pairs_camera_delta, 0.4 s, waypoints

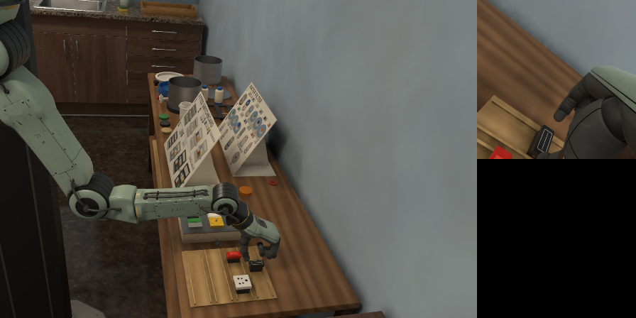R 59 289 1258, -9 86 49, 97 -4 24, 32, tips 19 21 148, 20 91 150, 8 53 89, -13 48 80. Base. Camera 927, 12 -86 -49

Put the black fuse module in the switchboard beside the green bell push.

position x=-3 y=+22 z=+13 rotation rx=+0.0 ry=+0.1 rz=-0.3 grip=-1 thumb thumb_x=+0 thumb_y=+0 thumb_z=+0 index index_x=+0 index_y=+0 index_z=+0 middle middle_x=+0 middle_y=+0 middle_z=+0 ring ring_x=+0 ring_y=+0 ring_z=+0
